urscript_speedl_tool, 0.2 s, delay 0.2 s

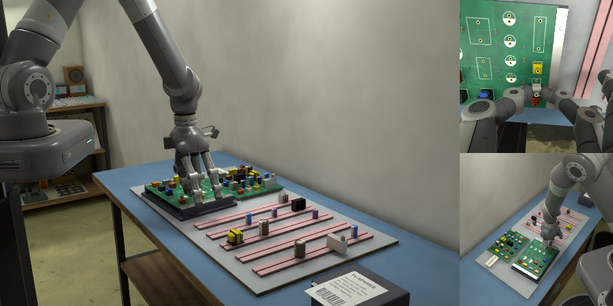R -122 420 1181, 1 100 -2, 56 -2 -83, 8, tips 0 -17 175, 30 95 176, 0 15 177, -30 95 176. Base. Camera 1301, -1 27 96, 100 3 0

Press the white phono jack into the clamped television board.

speedl(in_tool([0.003, 0.002, 0.036, 0.09, -0.02, 0.00]), a=5)
rq_move(255)
set_thumb([0.000, 0.000, 0.000])
set_index([0.000, 0.000, 0.000])
set_middle([0.000, 0.000, 0.000])
set_ring([0.000, 0.000, 0.000])
set_base([0.000, 0.000, 0.00])
